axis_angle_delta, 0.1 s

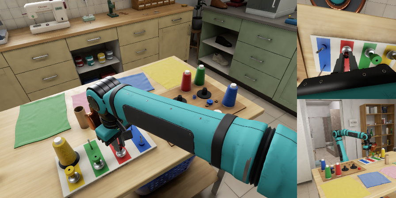R 432 32 66, 0 0 -100, -10 99 0, 15. Camera 68 211 579, 58 -53 -63, -71 -71 -6

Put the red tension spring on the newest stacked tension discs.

position: 0.0 0.0 -0.7; gripper: 0.9
